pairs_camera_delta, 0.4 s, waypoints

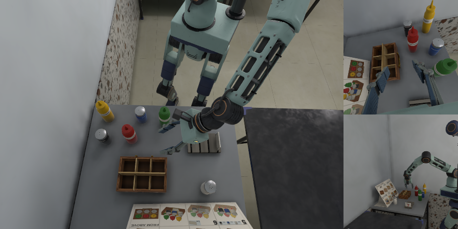R -26 97 711, -63 38 68, -10 -90 42, 71. Base. Camera 872, 3 -42 -91

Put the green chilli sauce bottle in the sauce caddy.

position x=+46 y=-89 z=+18 rotation rx=+0.1 ry=-3.5 rz=-0.3 grip=+3 | base forward=+0 left=+0 turn_left=+0.0
